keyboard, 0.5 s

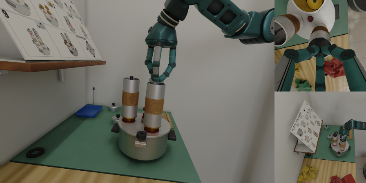R 68 50 444, -1 100 0, 67 1 -74, 7, tips 0 -11 152, 9 5 152, -11 7 152. Base. Camera 341, 2 22 97, 100 -7 0

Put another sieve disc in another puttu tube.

> f7 z3 thumb 0 -10 4 index 13 5 7 middle -12 8 6
